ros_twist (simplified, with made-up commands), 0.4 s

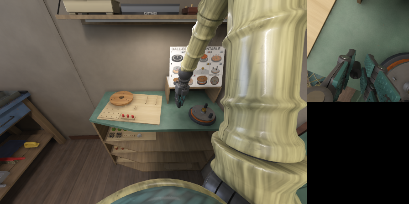R 576 -487 121, 1 1 -100, -31 -95 -1, 20. Camera 127 -40 613, 69 -36 -63, -46 -89 0

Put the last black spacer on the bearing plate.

twist: {linear: {x: -0.093, y: -0.198, z: 0.014}, angular: {x: 0.00, y: 0.00, z: 0.00}}
gripper: {position: 0.000}
